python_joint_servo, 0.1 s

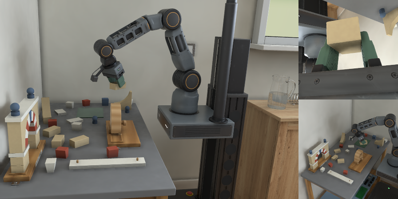R joints -13 17 104 -14 87 -25, 412 38 238, -37 -34 -87, 67 -74 0, 40. Torso joints 466. Base. Camera 504 1375 510, -18 -95 -25, -98 17 5
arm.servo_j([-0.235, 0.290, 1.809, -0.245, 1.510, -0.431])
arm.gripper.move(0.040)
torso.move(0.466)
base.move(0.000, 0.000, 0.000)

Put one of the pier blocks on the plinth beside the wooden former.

arm.servo_j([-0.399, 0.306, 1.764, -0.277, 1.519, -0.518])
arm.gripper.move(0.030)
base.move(0.000, 0.000, 0.001)
